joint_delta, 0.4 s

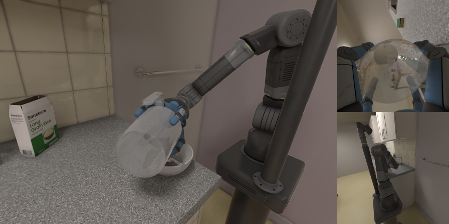R joints -97 8 -48 131 -72 -69 -92, 145 497 1055, -37 92 -16, -61 -37 -70, 108, tips 0 -62 147, 64 0 147, 0 61 147, -68 0 147. Camera -141 730 1253, 68 -64 -36, -67 -74 6

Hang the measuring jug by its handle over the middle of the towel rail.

R488522474507529450484485t500522498i467500497m500466495r535499497
